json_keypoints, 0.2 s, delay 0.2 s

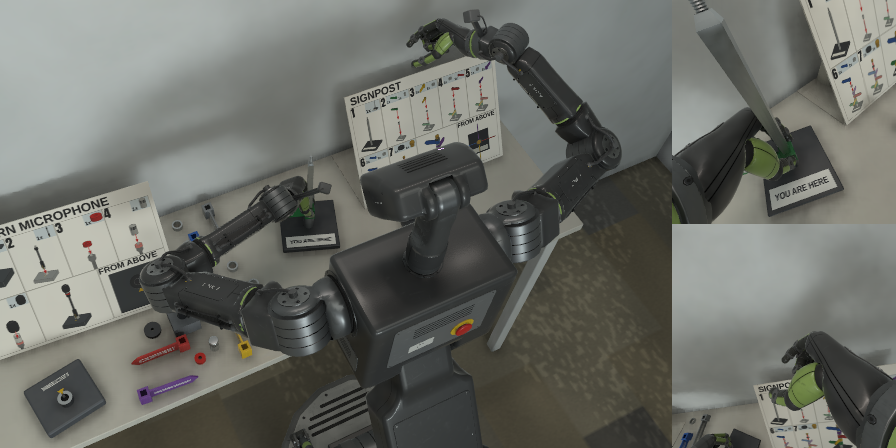R 526 -282 416, 26 72 -64, 94 -34 0, 28, tips 15 17 125, 15 77 126, 6 43 74, -10 40 66, -22 39 59. L 452 0 86, -11 -35 -93, -96 29 1, 19, tips 15 -29 124, 24 -63 125, 6 -64 125, -10 -43 56, -22 -41 51. Base. Camera -487 474 1590, 48 -28 -83, -44 -90 5
{"right": {"points": [495.1, -369.0, 492.7, 503.8, -274.2, 415.8, 548.8, -290.3, 416.0], "thumb": [14.7, 17.1, 124.5], "index": [15.1, 76.6, 125.6], "middle": [6.4, 43.2, 73.9], "ring": [-10.0, 40.3, 66.0], "little": [-21.5, 39.4, 59.3]}, "left": {"points": [465.9, 42.4, 198.0, 433.9, 5.7, 86.6, 471.0, -5.4, 86.3], "thumb": [15.2, -29.4, 124.4], "index": [24.5, -62.9, 125.5], "middle": [5.8, -63.6, 125.0], "ring": [-9.9, -42.9, 55.8], "little": [-21.7, -41.4, 50.8]}, "base": [0.0, 0.0, 0.000]}

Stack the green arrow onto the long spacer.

{"right": {"points": [464.2, -321.1, 434.2, 453.9, -226.2, 357.4, 502.6, -233.7, 357.4], "thumb": [14.8, 15.9, 124.5], "index": [15.2, 77.7, 125.6], "middle": [6.4, 43.4, 73.5], "ring": [-10.1, 40.4, 65.6], "little": [-21.6, 39.8, 59.1]}, "left": {"points": [468.4, 50.2, 197.9, 425.6, 17.0, 86.5, 484.0, -0.3, 85.9], "thumb": [15.0, -17.1, 124.6], "index": [24.2, -74.9, 125.6], "middle": [5.8, -75.2, 125.3], "ring": [-9.9, -40.9, 58.3], "little": [-21.2, -39.4, 52.8]}, "base": [-0.2, 0.0, 0.000]}
